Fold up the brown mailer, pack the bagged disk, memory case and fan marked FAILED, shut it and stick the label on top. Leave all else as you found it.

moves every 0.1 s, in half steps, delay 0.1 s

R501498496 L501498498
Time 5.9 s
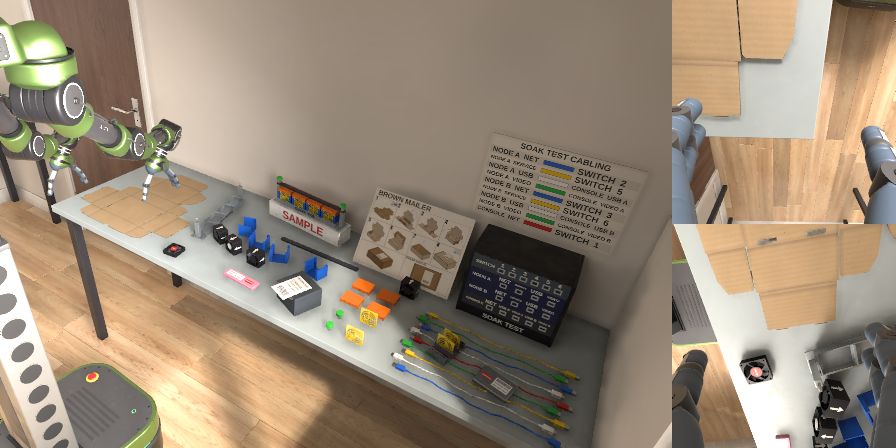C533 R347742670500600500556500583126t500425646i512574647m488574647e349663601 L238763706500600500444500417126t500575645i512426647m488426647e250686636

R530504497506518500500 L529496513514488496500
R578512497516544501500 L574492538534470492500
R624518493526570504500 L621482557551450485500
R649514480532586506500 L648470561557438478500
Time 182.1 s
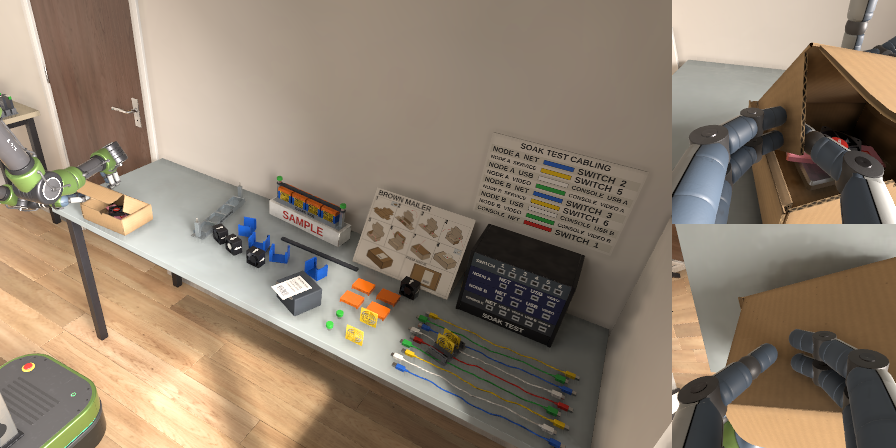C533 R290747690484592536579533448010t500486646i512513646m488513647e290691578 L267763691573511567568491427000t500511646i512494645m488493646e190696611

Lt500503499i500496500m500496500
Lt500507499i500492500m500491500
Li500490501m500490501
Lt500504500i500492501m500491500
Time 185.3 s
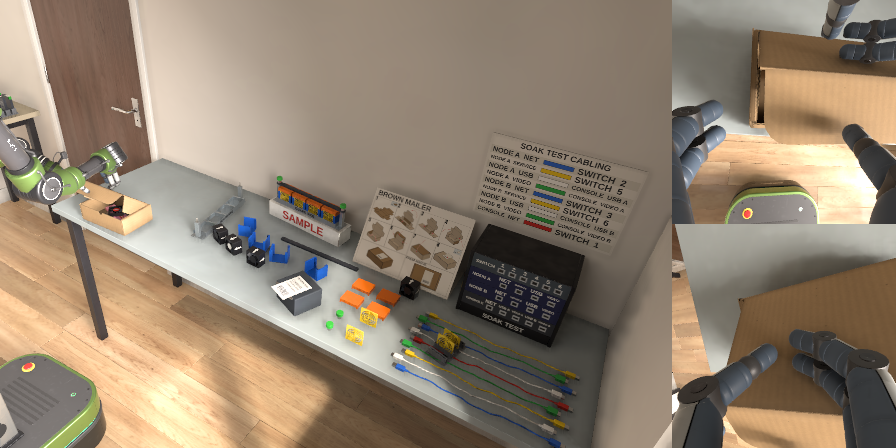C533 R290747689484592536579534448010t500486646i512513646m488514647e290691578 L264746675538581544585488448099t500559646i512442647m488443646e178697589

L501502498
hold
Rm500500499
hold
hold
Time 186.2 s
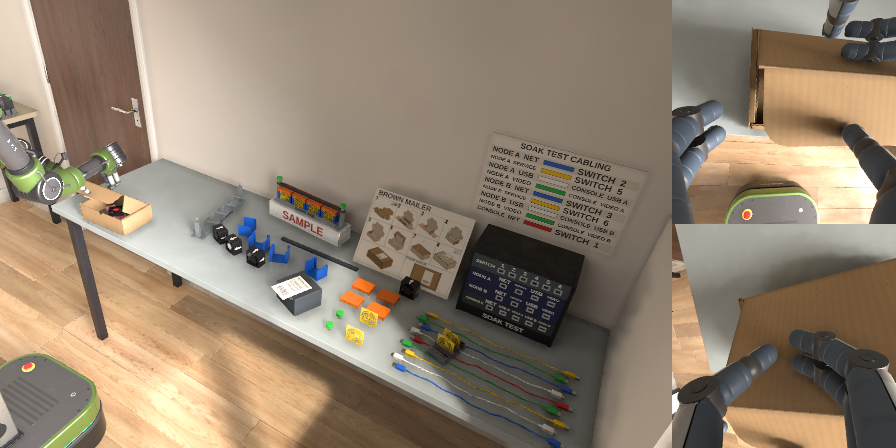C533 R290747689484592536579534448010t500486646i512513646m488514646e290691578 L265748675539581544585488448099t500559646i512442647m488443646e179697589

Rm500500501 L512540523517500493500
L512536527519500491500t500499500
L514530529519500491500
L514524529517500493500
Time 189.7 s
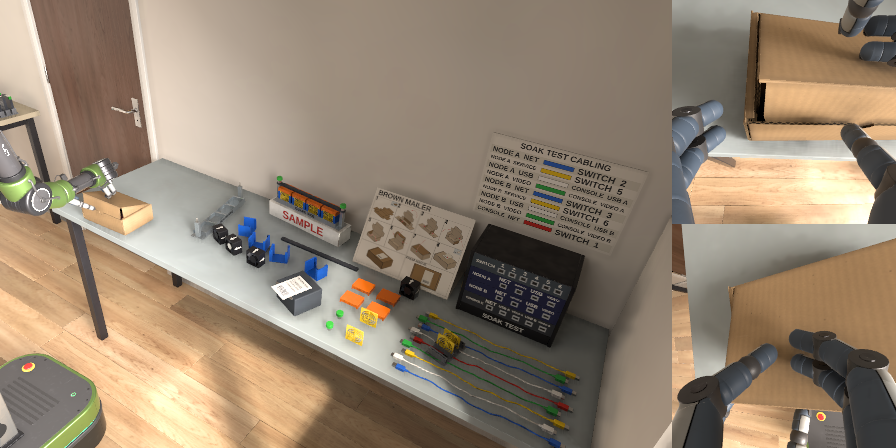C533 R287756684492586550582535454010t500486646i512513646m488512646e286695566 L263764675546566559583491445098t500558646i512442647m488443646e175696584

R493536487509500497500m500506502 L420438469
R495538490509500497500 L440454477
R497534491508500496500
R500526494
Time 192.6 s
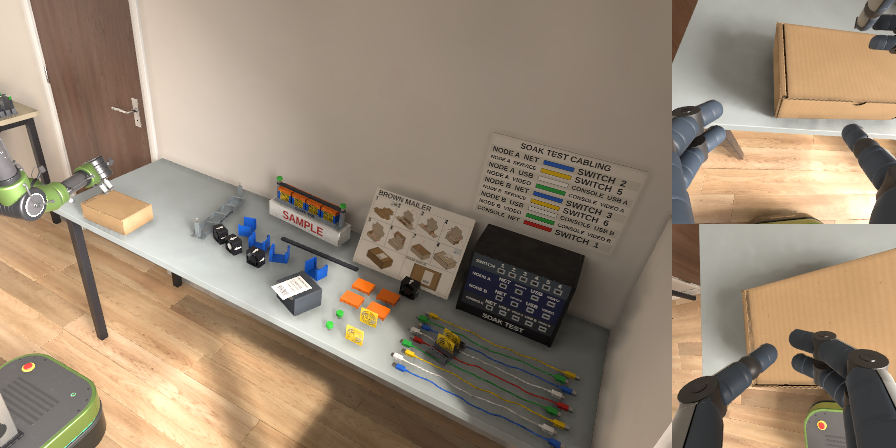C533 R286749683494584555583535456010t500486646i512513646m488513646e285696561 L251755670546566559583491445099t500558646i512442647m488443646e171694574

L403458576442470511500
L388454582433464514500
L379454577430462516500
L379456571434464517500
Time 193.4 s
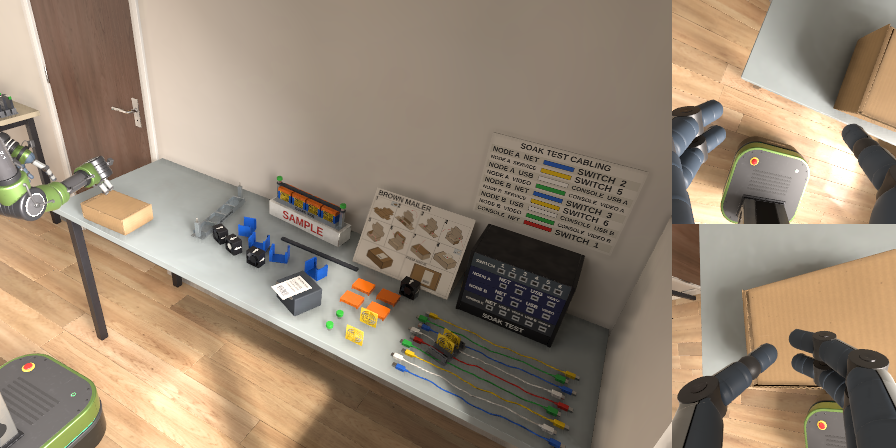C533 R286749683494584555583535456010t500486646i512513646m488513646e285696561 L223745688525593526596480479099t500558646i512442647m488443646e182697591

hold
hold
hold
hold
L502500501
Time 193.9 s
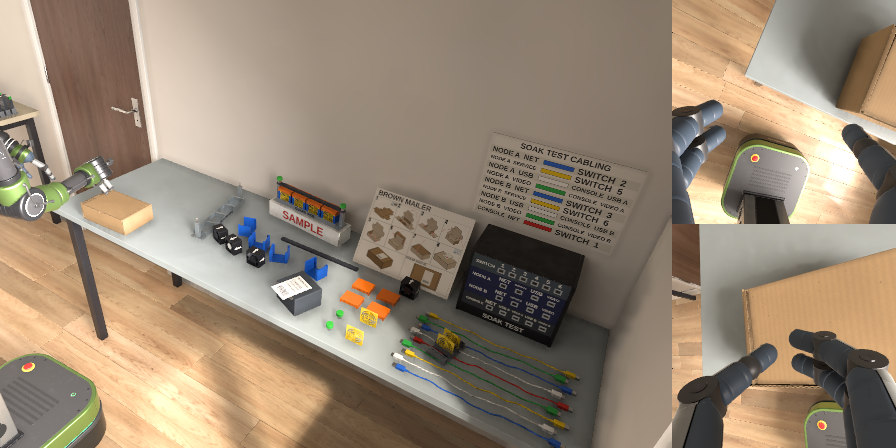C533 R286749683494584555583535456010t500486646i512513646m488513646e285696561 L222745688524594525596480480099t500558646i512442647m488443646e182697591

hold
hold
hold
hold
B506497499
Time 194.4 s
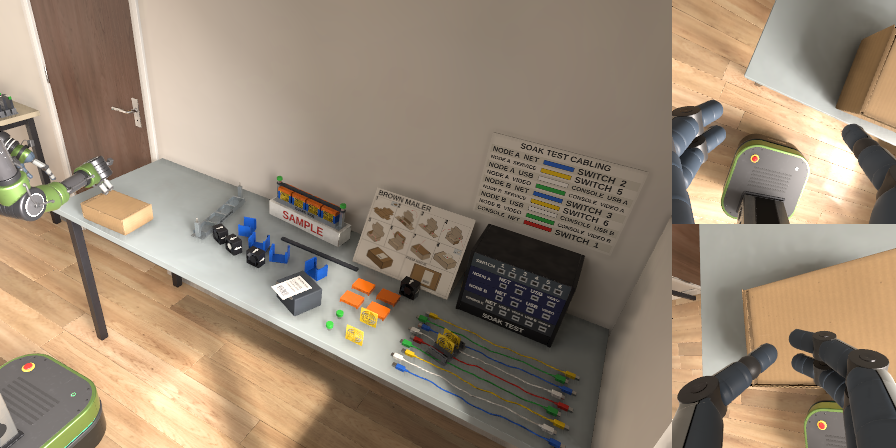C533 R286749683494584555583535456010t500486646i512513646m488513646e285696561 L223745688524594525596480480099t500558646i512442647m488443646e182697592

B516491497
B528484496
B538478494
B547473492
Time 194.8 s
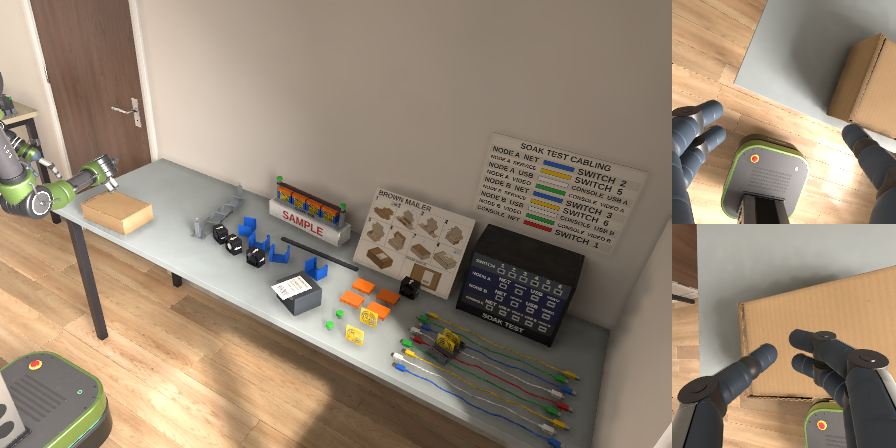C533 R296749687495583555582534455010t500486646i512513646m488513646e294696566 L232745694525593525596480479099t500558646i512442647m488443646e192697598

B553469491
B556468491
B555468491
B552469491
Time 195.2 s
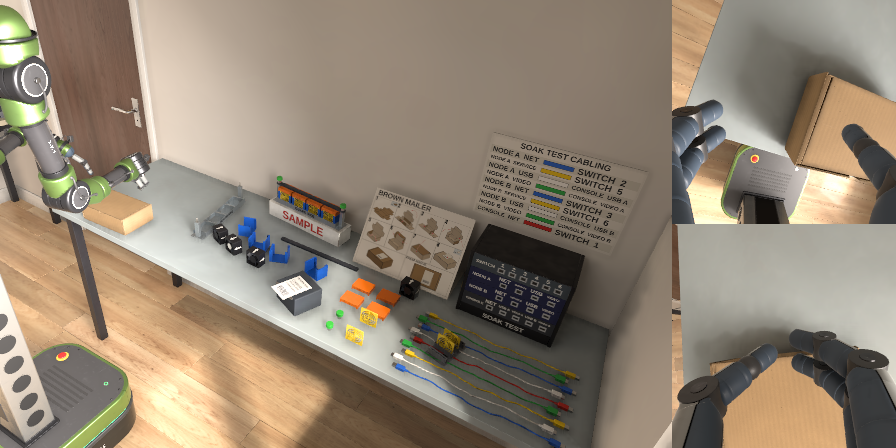C533 R320750699496584555581535453010t500486646i512513646m488513646e311696575 L256745707525594524595481477099t500558646i512442647m488443646e209697609

B547472492
B540477494
B530483495
B519489497
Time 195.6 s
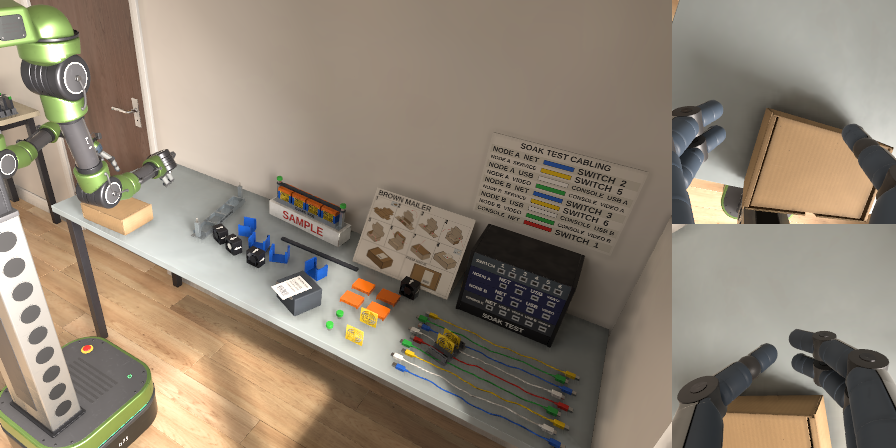C533 R341750708497584555580535451010t500486646i512513646m488513646e330696585 L278745717525594524595481475099t500558646i512442647m488443646e230697621

hold
hold
hold
hold
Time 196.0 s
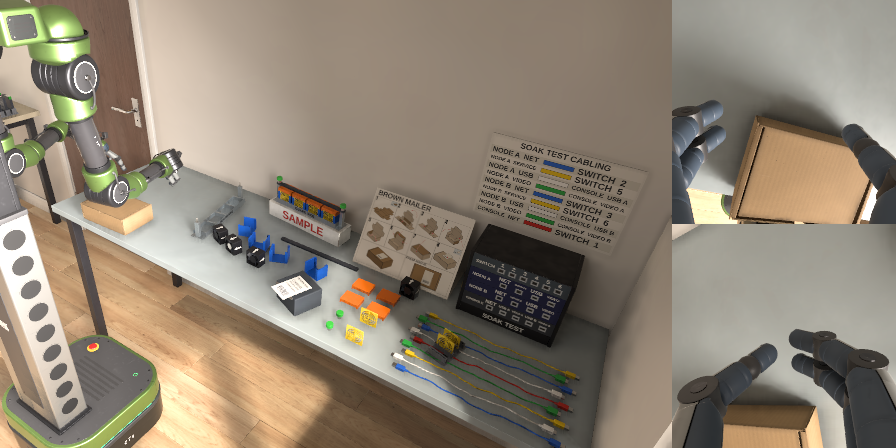C533 R344749709497583555580535451010t500486646i512513646m488513646e335696587 L280745718526594524595480474099t500558646i512442647m488443646e235697624

hold
hold
L506500502
hold
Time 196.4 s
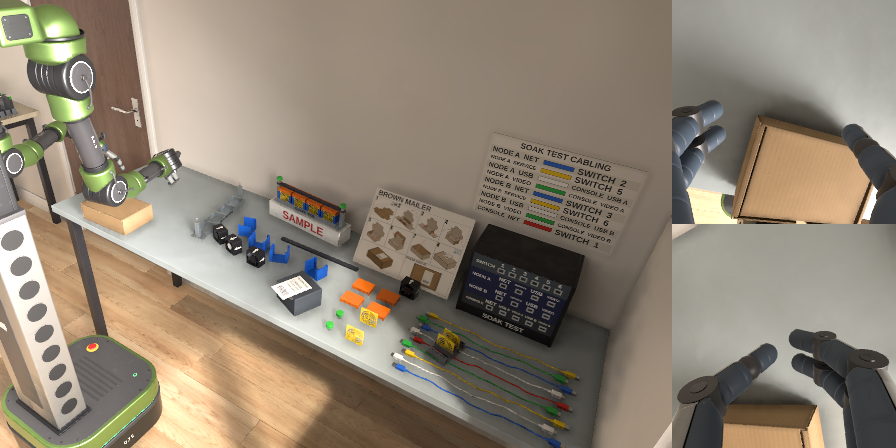C533 R344750710497584555580535451010t500486646i512513646m488513646e335696588 L281745719526594523595481474099t500558646i512442647m488443646e235697625

hold
hold
hold
hold
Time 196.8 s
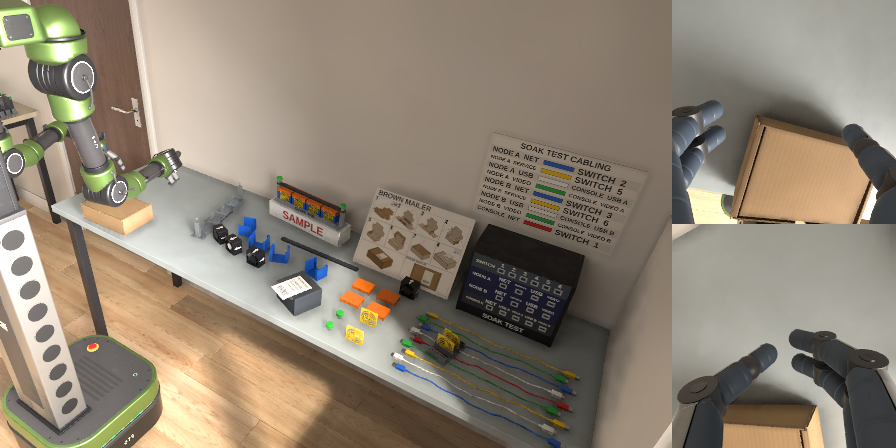C533 R344749709497583555580535451010t500486646i512513646m488513646e335696588 L281745719526594524595480474099t500558646i512442647m488443646e235697625

hold
R533498460498496493500t500495500i500505500m500505500
R567498420497492484500t500487500i500514500m500513500
R597498386493490475500
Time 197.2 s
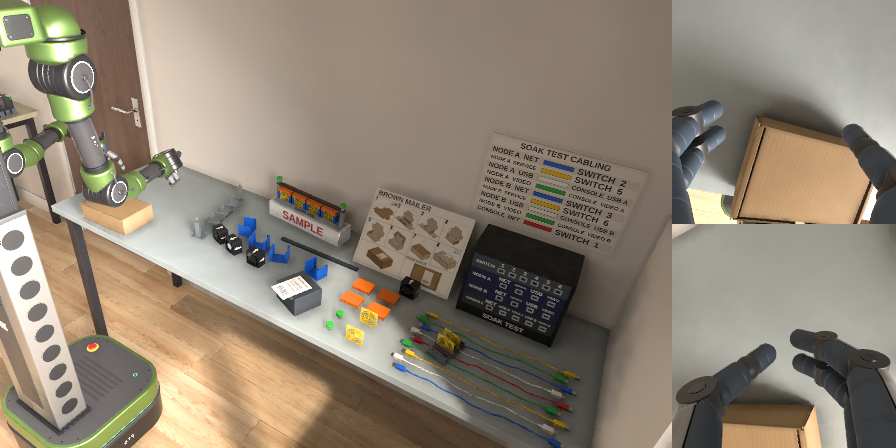C533 R347749705499584554582532452019t500481646i512517646m488517646e335696585 L281745719526594523595480474099t500558646i512442647m488443646e235697625

R607498372493488470500
R610498369491486468500
R610498369490484465500
R612500372489484463500
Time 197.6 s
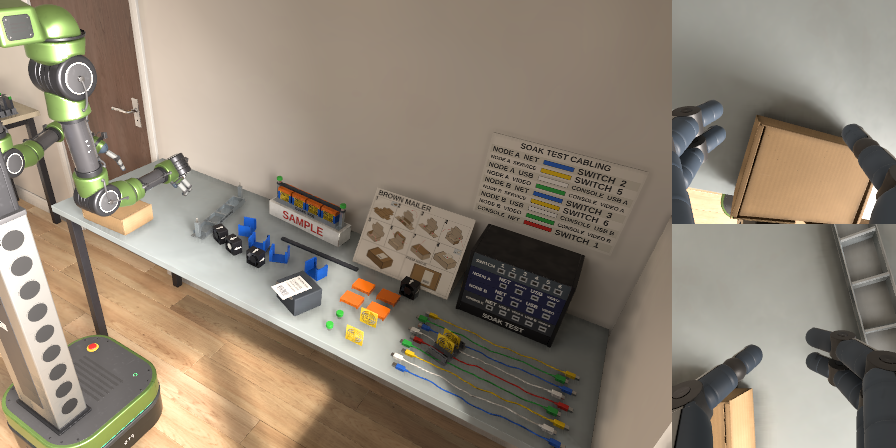C533 R364749686509585552589517457036t500473646i512526646m488526647e332697575 L281745718526594524595480474099t500558646i512442647m488443646e235697625

R610500371488482458500
R610500371487482456500
R610500369487482456500
R609500367487482456500
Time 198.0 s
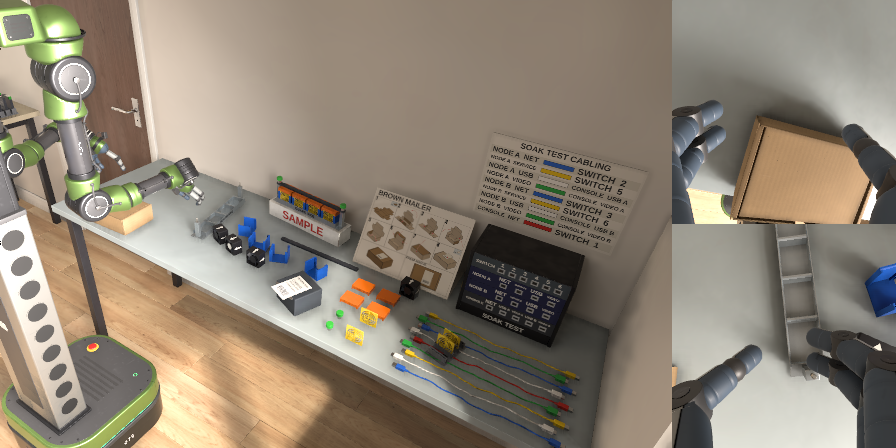C533 R382749666523585548594494466036t500473646i512527646m488526647e328697569 L281745719526594524595480474099t500558646i512442647m488443646e235697625

R609502367485480453500
R607506366485480453500
R605508365486480452500
R604510363486480452500
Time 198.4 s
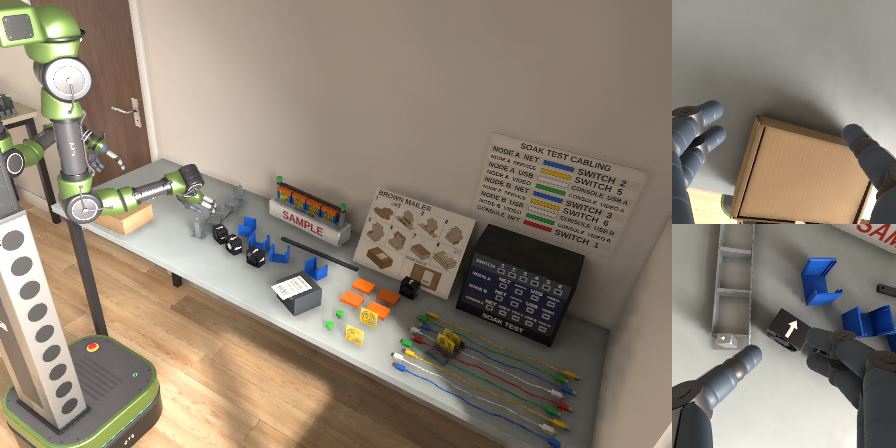C533 R399750646538581546593470477036t500473646i512527646m488526647e323697567 L281745719526594524595480474099t500558646i512442647m488443646e235697625

R602512362486480452500
R603512360486480452500
R601514360484480451500
R601514360484480451500
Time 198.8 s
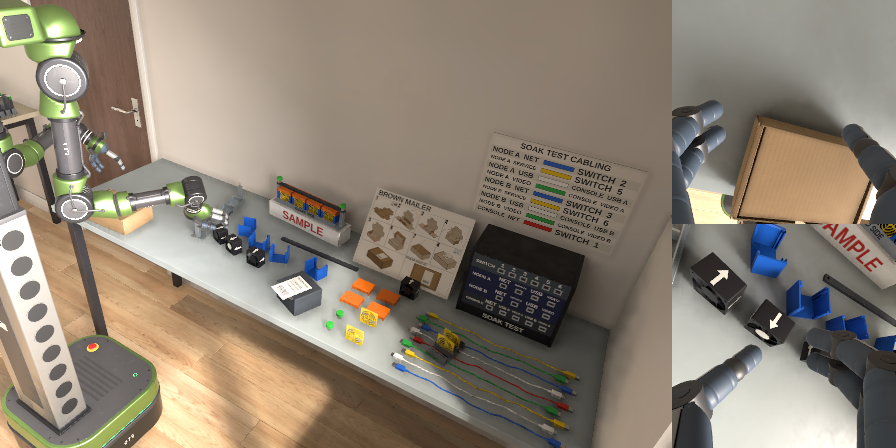C533 R413751628550573546585449488036t500473646i512527646m488526647e320697568 L281745719526594524595480474099t500558646i512442647m488443646e235697625

R599516359485480453500
R599518359485480453500
R597520357487480454500
R596524356487482456500
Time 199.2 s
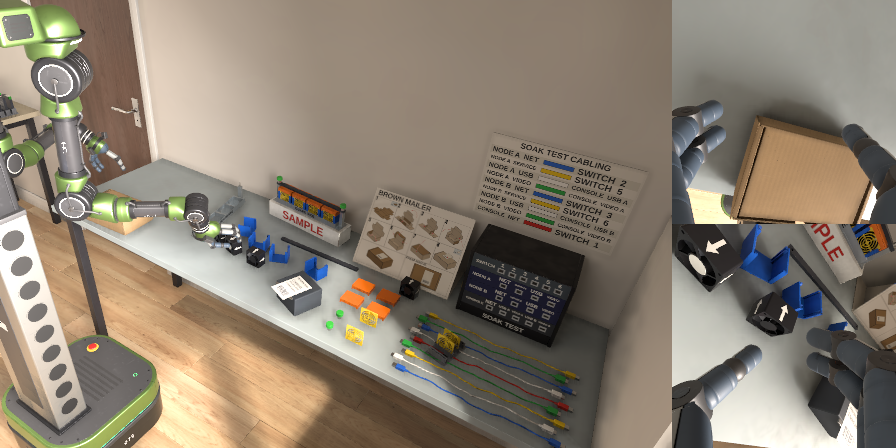C533 R428753606562563547571429501036t500473646i512527646m488526647e321697571 L281745719526594524595480474099t500558646i512442647m488443646e235697625

R594526354486484458500
R590528352485484460500
R589530352487484460500
R589530350489486463500
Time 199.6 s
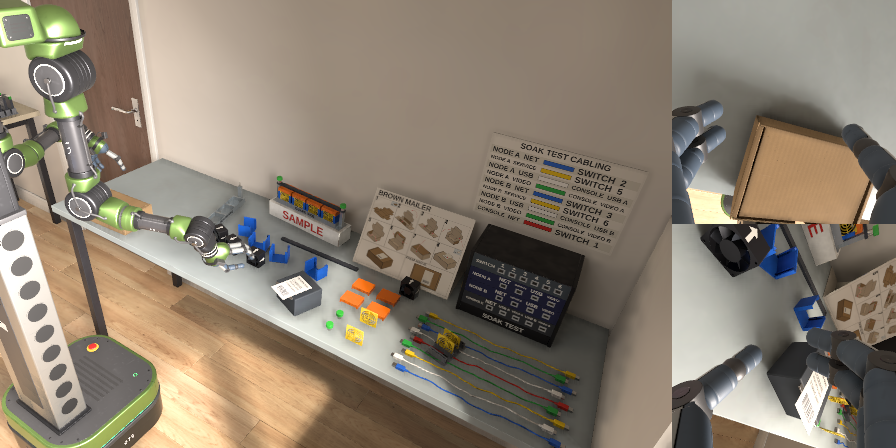C533 R443757585570551550553416512036t500473646i512527646m488526647e328697572 L281745719526594524595480474099t500558646i512442647m488443646e235697625

R589532352490486465500
R582528358491488470500
R573526374491490476500
R549516411493496483500
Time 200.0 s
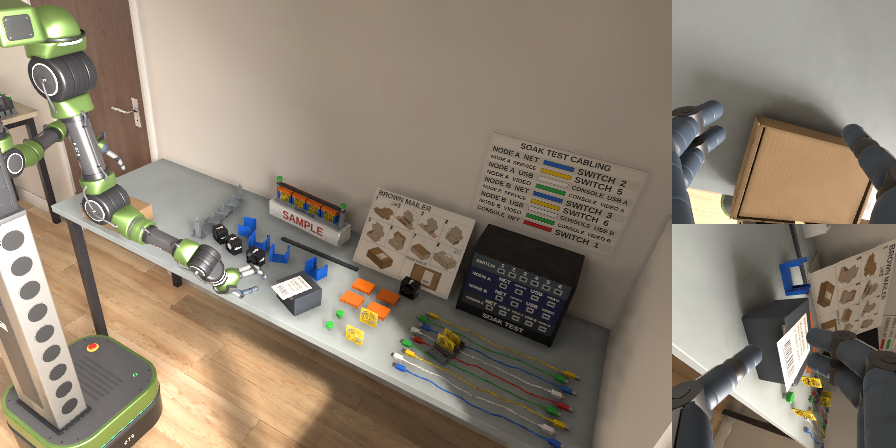C533 R458763560574539555534408520036t500473646i512527646m488526647e348696565 L281745719526594524595480474099t500558646i512442647m488443646e235697625

R526508450
hold
hold
R498498499500500500500
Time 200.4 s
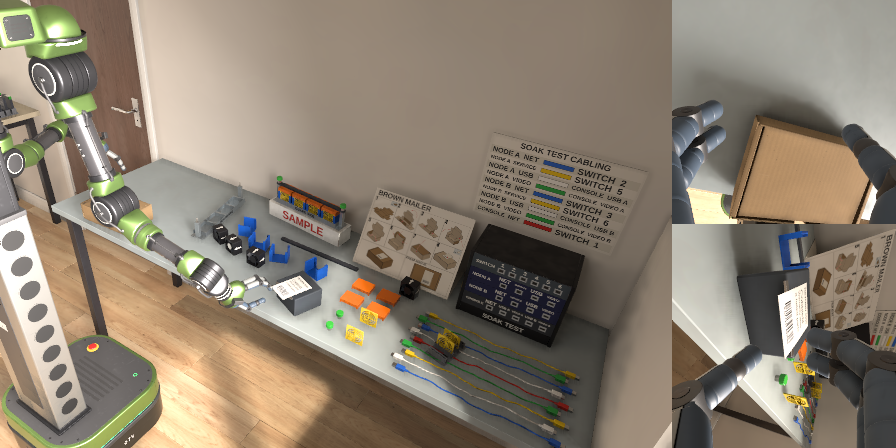C533 R462764554575537554530407522036t500473646i512527646m488526647e352694562 L281745719526594524595481474099t500558646i512442647m488443646e235697625

R498498499
hold
R500500500
R507510504504500495500
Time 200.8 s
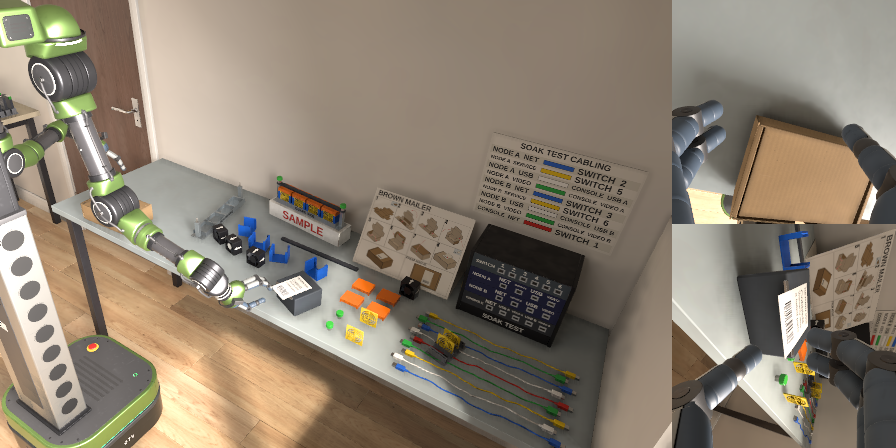C533 R462764554575537554530407522036t500473646i512527646m488526647e353694562 L281745719526594524595481474099t500558646i512442647m488443646e235697625

R517520514508500488500
R525526520511498485500
R530526524514500483500
R534520525
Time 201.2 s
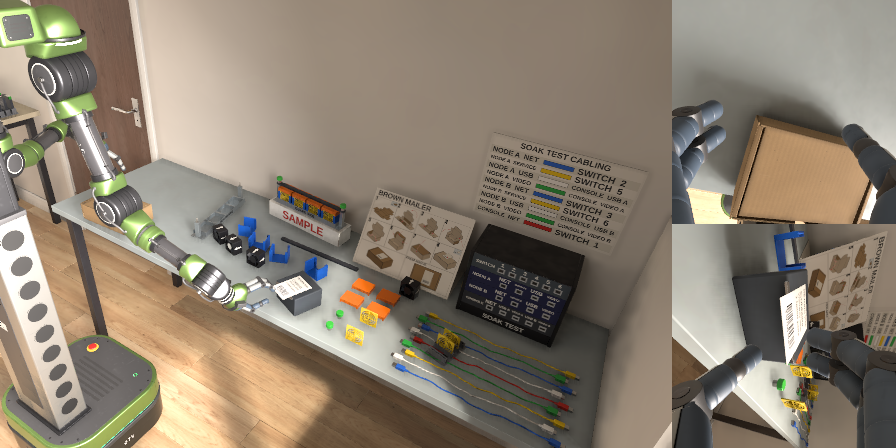C533 R465767557577530557524405518036t500473646i512527646m488526647e357693560 L281745719526594524595481474099t500558646i512442647m488443646e235697625

R534512525506500494500
R533506523
R525502520
R517498514
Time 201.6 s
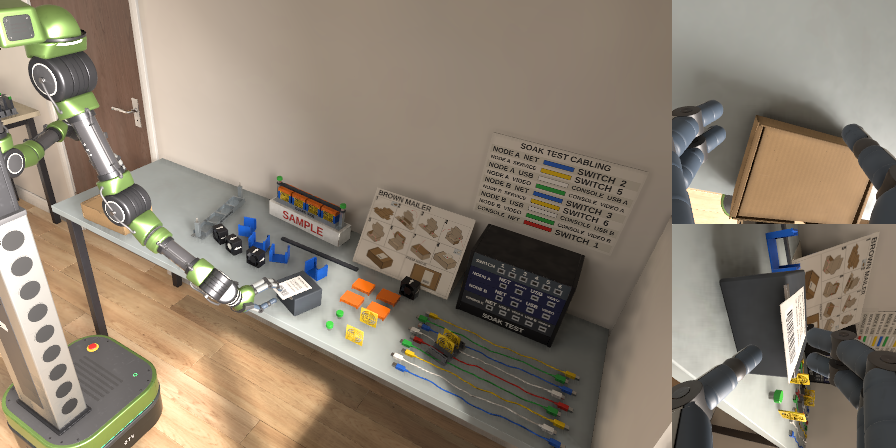C533 R471769561578526557521403515036t500473646i512527646m488526647e364690559 L281745719526594524595481474099t500558646i512442647m488443646e235697625

hold
hold
Rt500505500i500497500m500496500
Rt500506500i500496500m500495500
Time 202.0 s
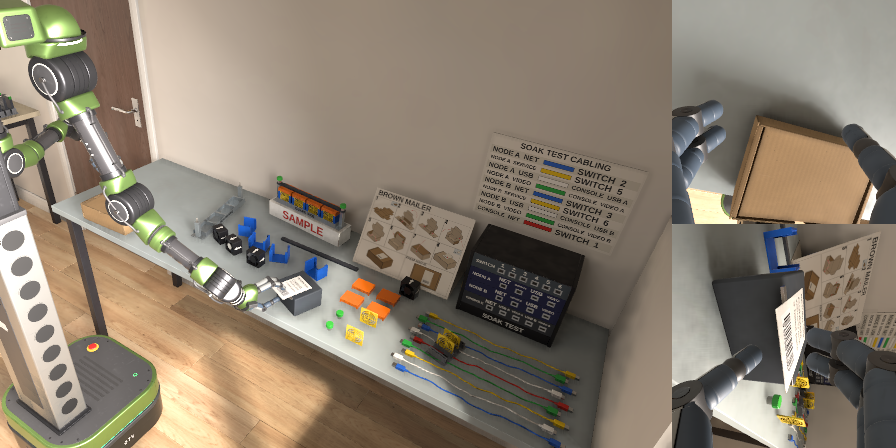C533 R472769562578526557521403515035t500474646i512526646m488526647e365690559 L281745719526594524595481474099t500558646i512442647m488443646e235697625

Ri500496500
Rt500506500i500496500m500495500
Rt500506500i500496500m500495500
Rt500506500i500496500m500495500
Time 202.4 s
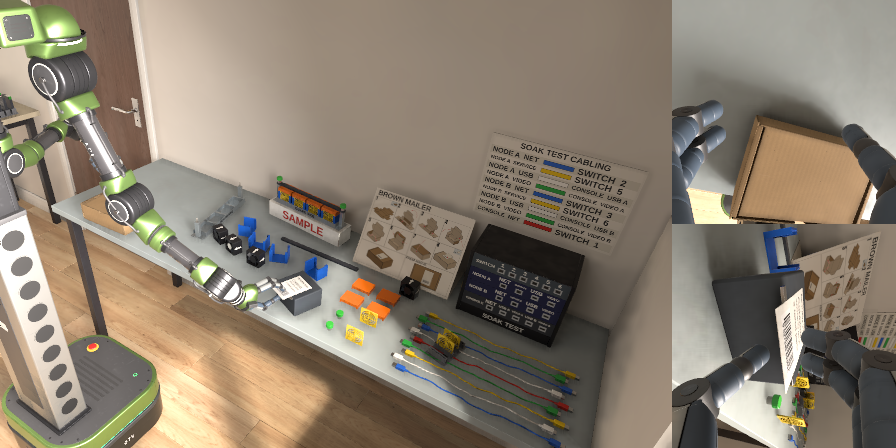C533 R472769562578526557521403515022t500481646i512521646m488519647e365690559 L281745719526594524595481474099t500558646i512442647m488443646e235697625

Rt500506500i500496500m500495500
Rt500506500i500496500m500495500
Rt500506500i500496500m500495500
Rt500506500i500496500m500495500
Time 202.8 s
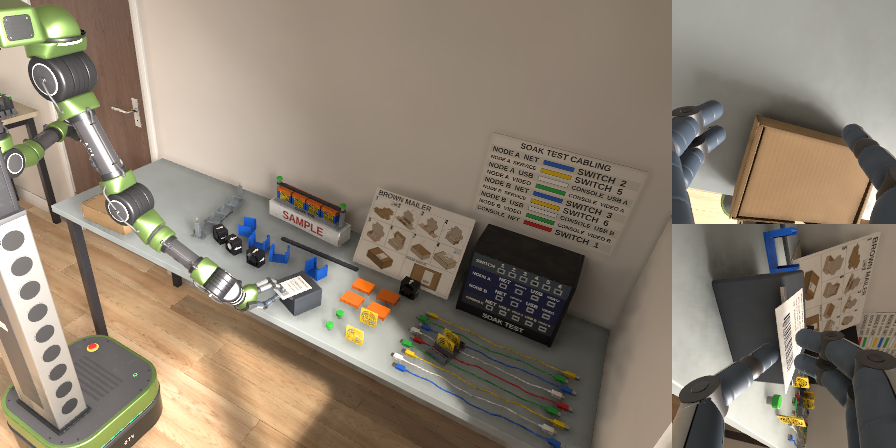C533 R472769562578526557521403515011t500487646i512517646m488515647e365690559 L281745719526594524595481474099t500558646i512442647m488443646e235697625

Rt500506500i500496500m500495500
Rt500505500i500496500m500495500
Ri500496501m500495500
Ri500496501m500499500
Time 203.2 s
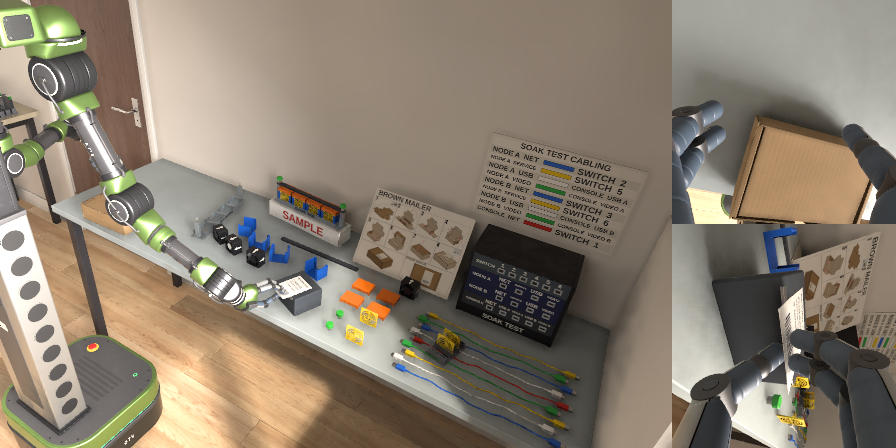C533 R472769562578526557521403515001t500494646i512513646m488510647e365690559 L281745719526594524595481474099t500558646i512442647m488443646e235697625

Ri500495500
Ri500494499m500500499
Rt500503499i500498499m500498499
Rt500508497i500495498m500493498
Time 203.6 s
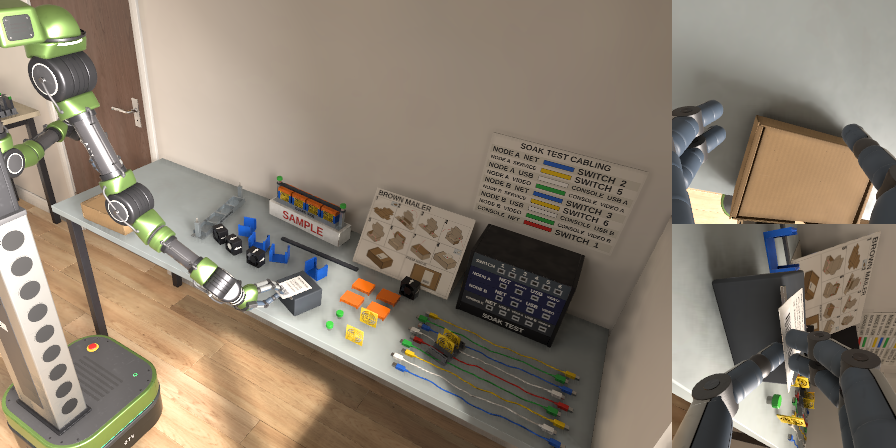C533 R472769562578526557521403515000t500493646i512509647m488510647e365690559 L281745719526594524595481474099t500558646i512442647m488443646e235697625

Rt500513493i500491496m500489496
Rt500516491i500488494m500486494
R498496499
R498488499i500488495
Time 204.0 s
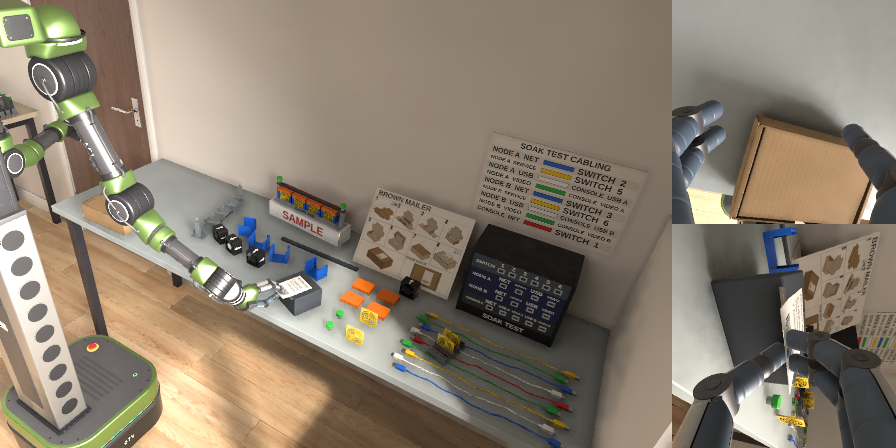C533 R472769562578526557521403515000t500496645i512509646m488509647e365690559 L281745719526594524595481474099t500558646i512442647m488443646e235697625

R496474499
R493454496t500514493
R490438493
R486426491t500513493
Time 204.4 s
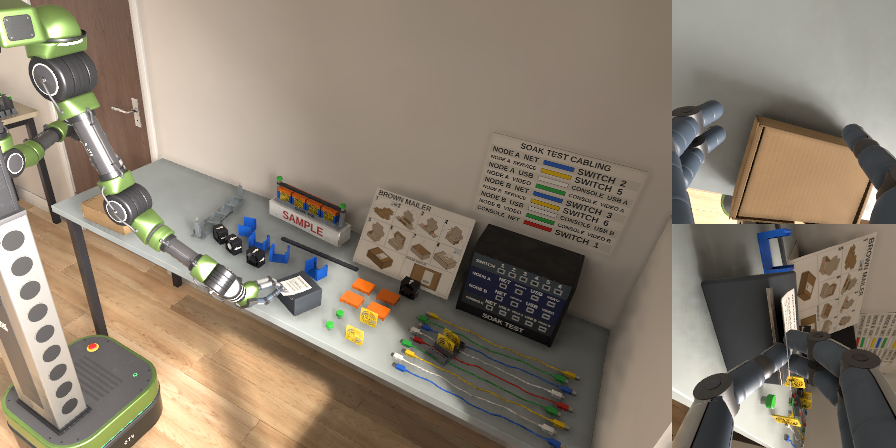C533 R472765562578526557522404515000t500496645i512509646m488509647e363691560 L281745719526594524595481474099t500558646i512442647m488443646e235697625

R486420491
R488418492
R488424492
R492442493
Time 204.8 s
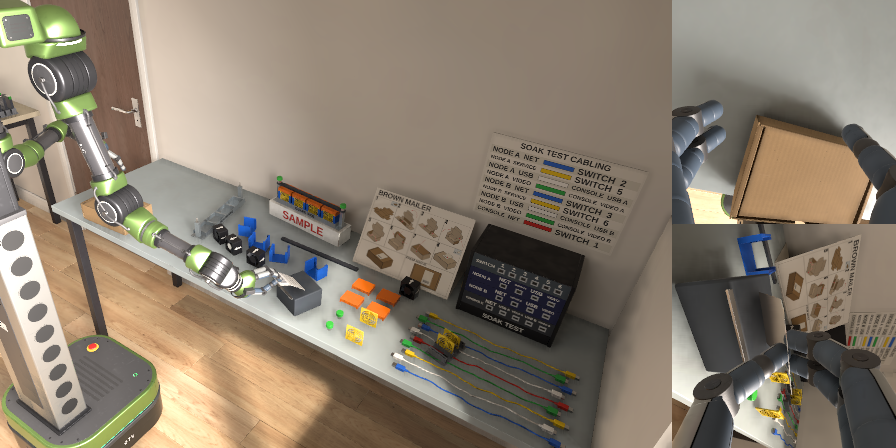C533 R470752560578526557522404515000t500496645i512509646m488509647e354694562 L281745719526594524595481474099t500558646i512442647m488443646e235697625

hold
hold
hold
hold
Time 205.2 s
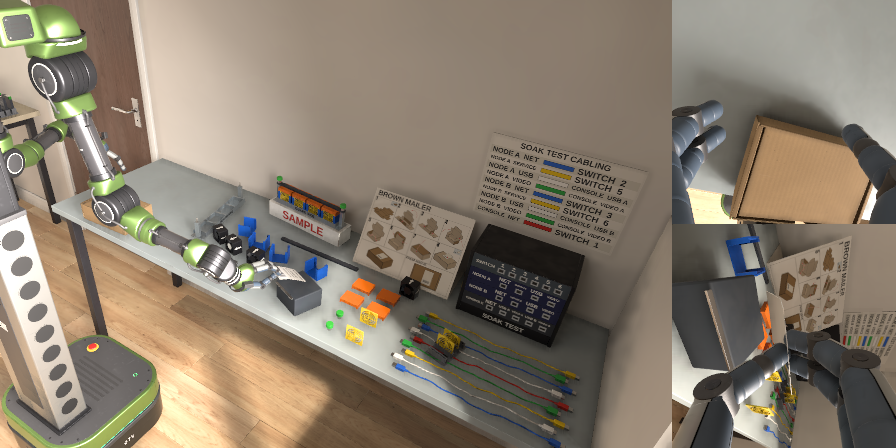C533 R469748560578526557522404515000t500496645i512509646m488509647e353694563 L281745719526594524595481474099t500558646i512442647m488443646e235697625

hold
R484490550498496499500 L506522468480516496500t500492500i500509500m500509500
R471480600498492499500 L513544439463532492500t500489500i500512500m500512500
R459474644496490501500 L519564414447548490500t500489500i500512500m500512500
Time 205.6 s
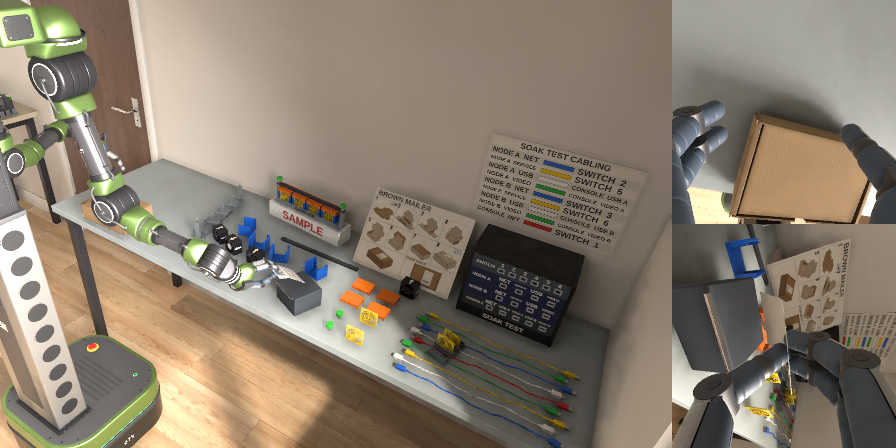C533 R469747562577526558521404516000t500496645i512509646m488509647e352695563 L282746717527594519594479472091t500555646i512447647m488447646e235697625

R453468661497490503500 L519568412443550486500t500489500i500512500m500512500
R452468667497490503500 L513550433455538490500t500489500i500512500m500512500
R452468667498488506500 Lt500488500i500512500m500512500
R452468665498490506500 Lt500488500i500512500m500512500
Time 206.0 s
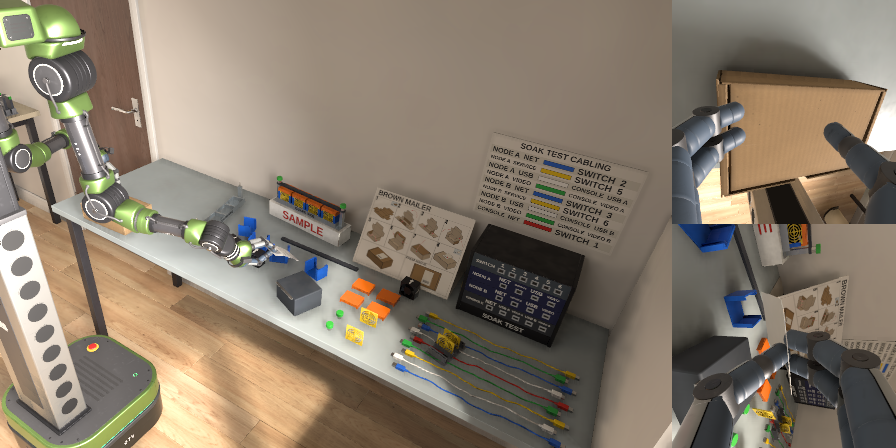C533 R461743591573530561522404519000t500496645i512509646m488509647e340697571 L285756703533593485583464458059t500539646i512463647m488464646e237697635

R453468663498490506500 L501500490496504499500t500488500i500512500m500512500
R453468663498492506500 Lt500487500i500512500m500512500
R448470664498492506500 Lt500487500i500512500m500512500
R439470661498494506500 L498500499t500487500i500512500m500512500
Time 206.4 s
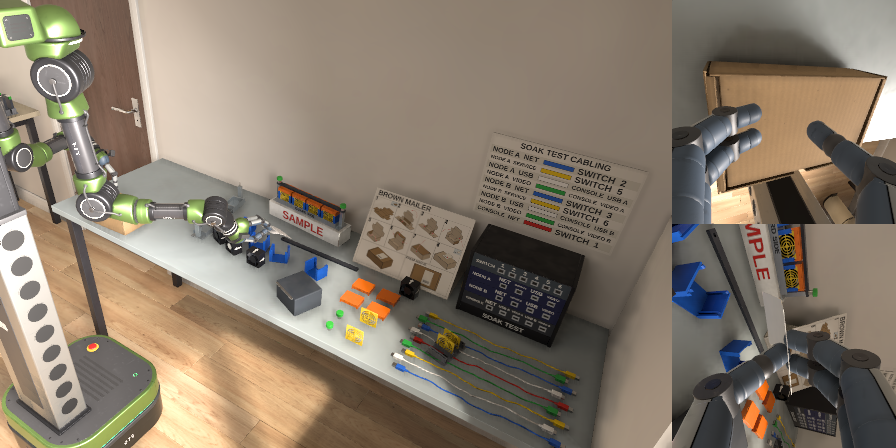C533 R454738616569533564525406522000t500496645i512509646m488509647e335697573 L285757702533593483582463457030t500524646i512477647m488477647e237697635

R422472654 Lt500488500i500512500m500512500
R400474638499498504500 Lt500496498i500503499m500503499
R380476622499498504500 Lt500490496i500507497m500507497
R364478606499500504500 Lt500498500i500501500m500501500
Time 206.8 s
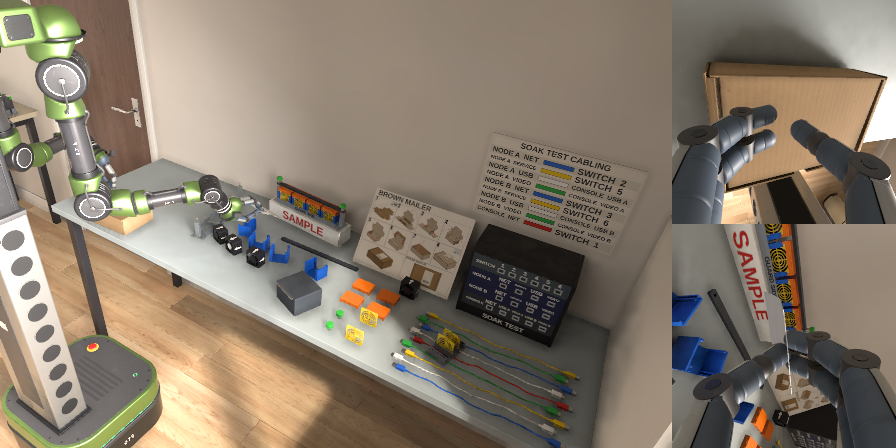C533 R441734640568536564527407523000t500496645i512509646m488509647e329697572 L285757702533593482582463457010t500513644i512486646m488487646e237697635

R353482594499500504500t500512494i500488494 Lt500492498i500506499m500506499
R349484587 Lt500489495i500510497m500509497
R348484584499498502500 Lt500502501i500501501m500501501
R348484582501496503500 Lt500501501i500500501m500500501
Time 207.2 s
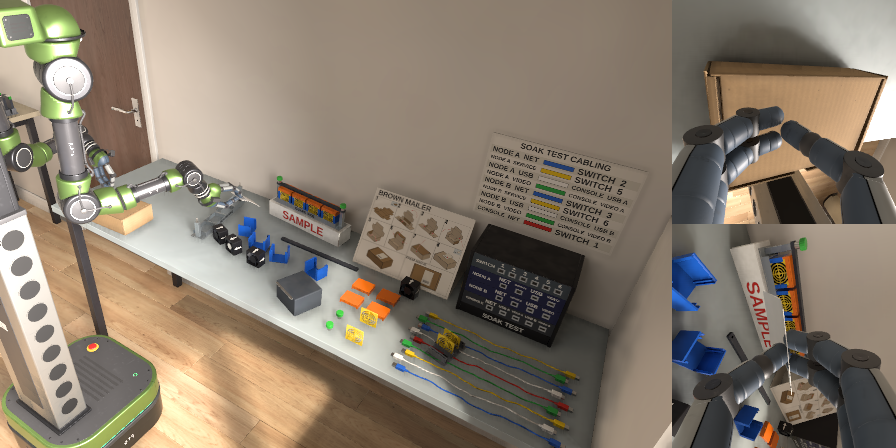C533 R421732653568537564529407524000t500496645i512508646m488509647e323697567 L285757702533593482582462457000t500504641i512493644m488493644e237697635

R346486582502494501500 Lt500496499i500503499m500503499
R344490577504492501500 Lt500504502i500498501m500498501
R338496569503492499500
R334502555502490501500 Lm500496502
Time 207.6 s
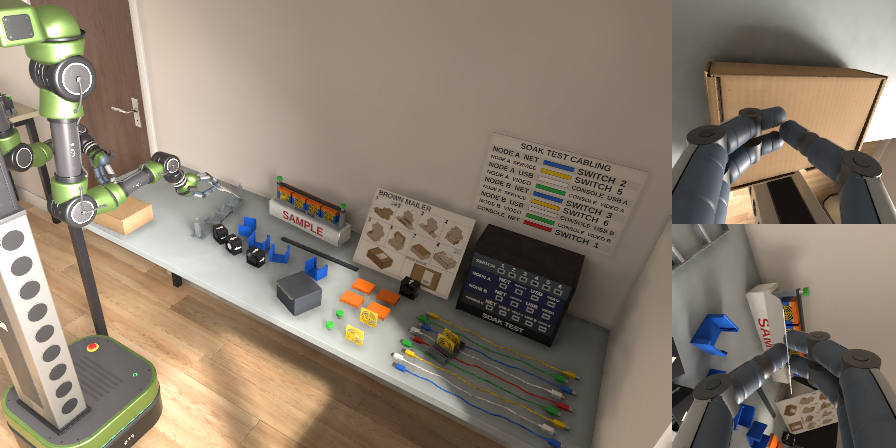C533 R398730666566537565529407524000t500496645i512508646m488509647e322696559 L285757702533593482582462457000t500507644i512492645m488492645e237697636

R332510542502490501500
R329522524500488500500
R328530513501488498500
R329534505499484496500
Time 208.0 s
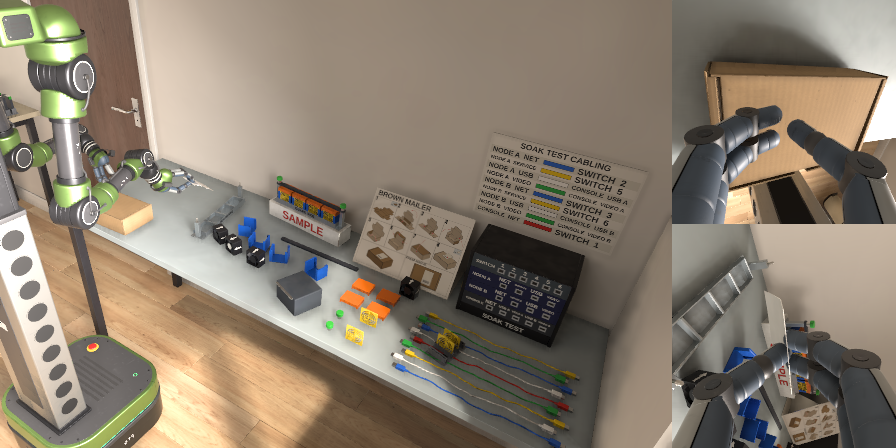C533 R368732673563537569527407525000t500496645i512508646m488509647e329695553 L285757702533593482582462457005t500512645i512490646m488490647e237697636

R328536500501482496500
R329536499502482494500
R329538499504480495500
R329536499506480495500
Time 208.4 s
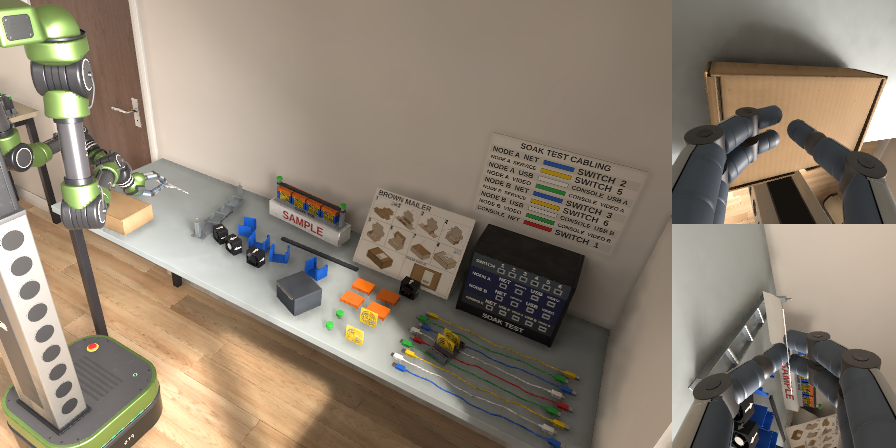C533 R345737673558535574522406527000t500496645i512508646m488509647e334695552 L285757702533593482582462457005t500512645i512490646m488490647e237697636

R328536500506478495500
R325534502508480494500
R325534502508480494500
R325534502508482494500
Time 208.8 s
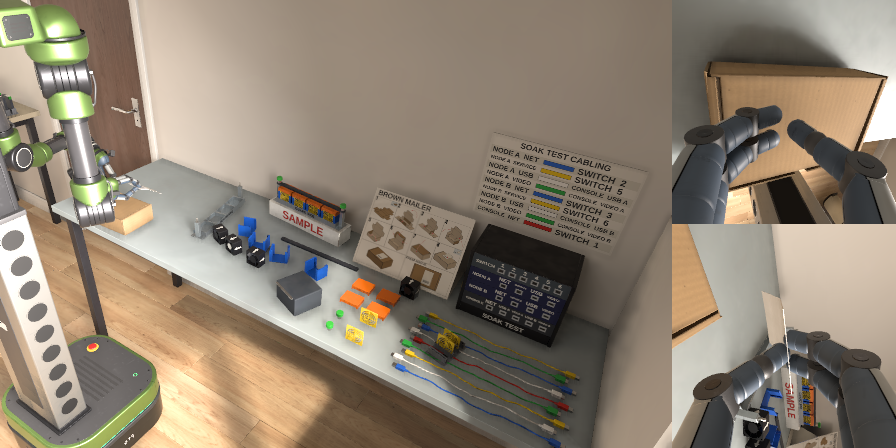C533 R315743674551529581516404525000t500496645i512508646m488509647e337697563 L285757702533593482582463457005t500512645i512490646m488490647e237697636

R336532503506482495500
R378524501
R429512499503492499500
hold
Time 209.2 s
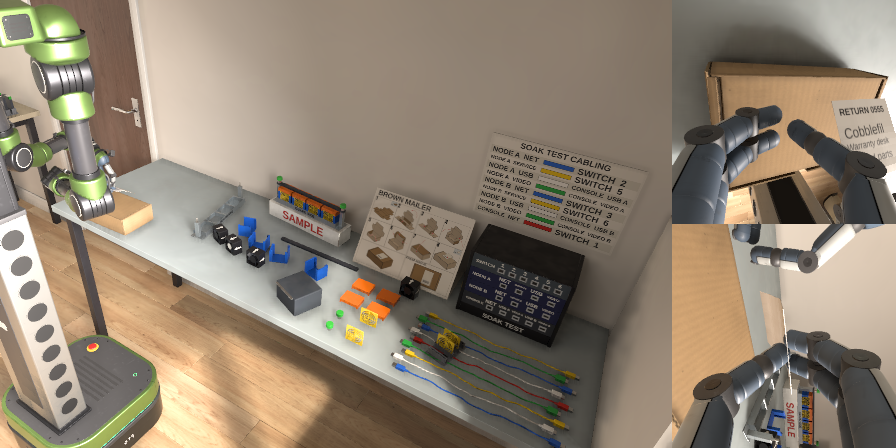C533 R294747675545526585511403523000t500496645i512508646m488509647e331697572 L285757702533593482582462457005t500512645i512490646m488490647e237697636

R492500498
hold
Rm500486494
R501504498497500501500 L503498497
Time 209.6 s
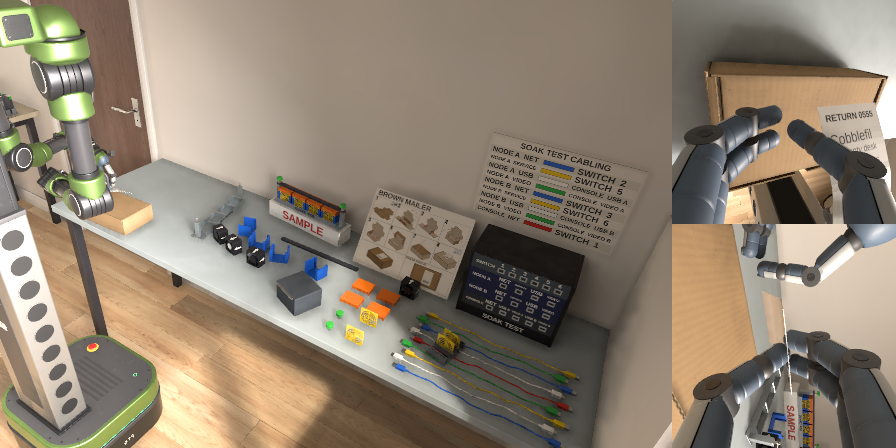C533 R293748675545525586511403523000t500496645i512508646m488508647e330697572 L285757702533593482582462457005t500512645i512490646m488490647e237697636

R502532494490500505500 L521500488
R502560492482500511500 L543504476
R502574492472500514500 L561506467
R502568494467500519500 L570506463
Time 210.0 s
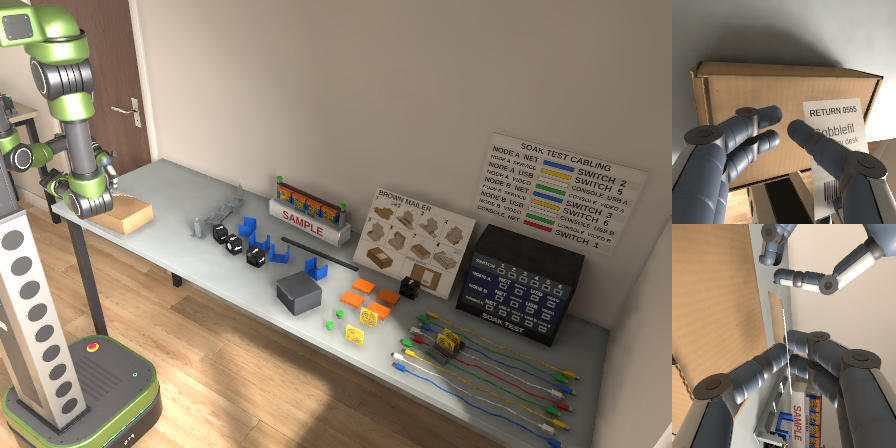C533 R293755674543534584515406530000t500496645i512508646m488508647e330697573 L290757700533593482582463457005t500512645i512490646m488490647e237697634

R501552498465500518500 L573508462
R500538500467500517500 L570512463
R500526500475498513500 L561526467
R500516500480498510500t500509496i500491496m500490495 L546538473
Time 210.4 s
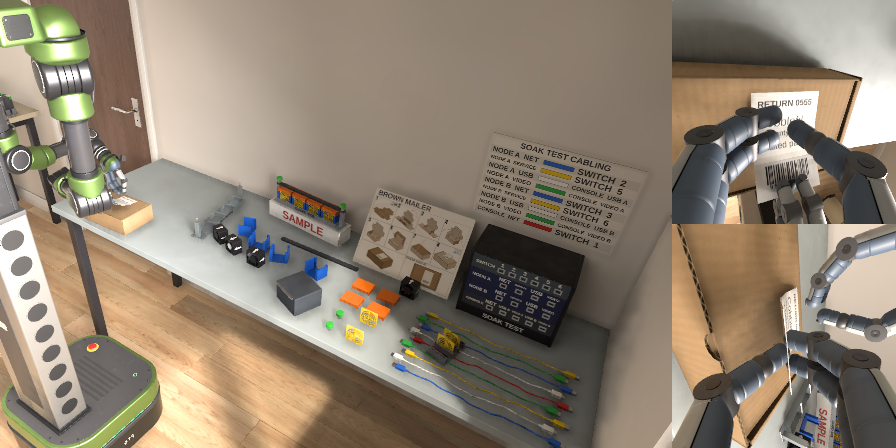C533 R293762674540550577523413544000t500496645i512508646m488508647e328697575 L299759695533593482582463457005t500512645i512490646m488490647e237697633

R501506498485500508500t500503499i500497499m500496499 L529544482
R502498501487500507500t500499500i500501500m500501500 L514540490
R501494503489500507500t500498500i500502500m500502500 L506530495
R503492503489500507500t500497500i500503500m500503500 L501520498
